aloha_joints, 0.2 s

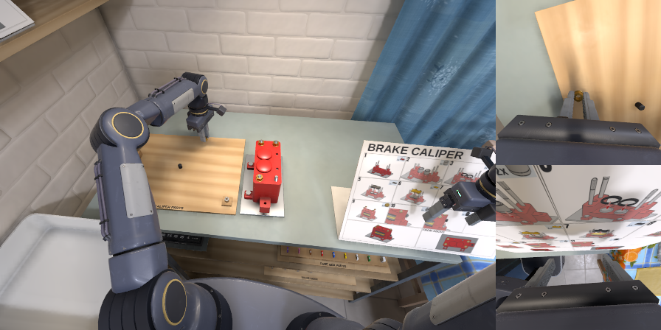R joints -32 18 -70 97 1 65 -42, 383 -419 967, 0 1 -100, 12 -99 -1, 92. L joints 19 57 30 49 -46 80 -94, 636 311 868, 0 0 -100, -98 19 0, 16. Torso joints 453. Base. Head 12 50. Camera 49 16 1461, 62 13 -77, 20 -98 0
[0.328, 0.997, 0.516, 0.862, -0.795, 1.402, -1.635, 0.14, -0.559, 0.315, -1.213, 1.694, 0.016, 1.131, -0.737, 0.84, 0.453, 0.000, 0.000, 0.000, 0.203, 0.878]

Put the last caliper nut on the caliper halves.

[0.284, 0.894, 0.474, 1.028, -0.736, 1.361, -1.223, 0.00, -0.559, 0.315, -1.213, 1.694, 0.017, 1.131, -0.737, 0.84, 0.452, 0.000, 0.000, 0.000, 0.203, 0.878]
